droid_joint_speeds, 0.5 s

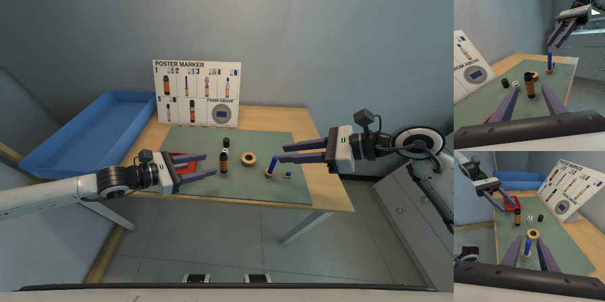R joints 11 52 -4 121 -93 69 -30, 456 -183 915, 39 70 -60, 87 -48 0, 40. L joints 56 64 -88 121 -132 6 15, 456 67 858, 48 -79 -38, -86 -52 0, 64. Torso joints 312. Base. Head 0 49. Camera 148 0 1278, 66 0 -75, 0 -100 0

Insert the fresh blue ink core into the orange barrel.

[0.03, -0.10, -0.15, -0.06, -0.14, -0.06, -0.02, 0.72, -0.17, -0.36, 0.18, -0.25, -0.15, 0.12, 0.07, 0.59, -0.002, 0.000, 0.000, 0.000, 0.00, 0.00]
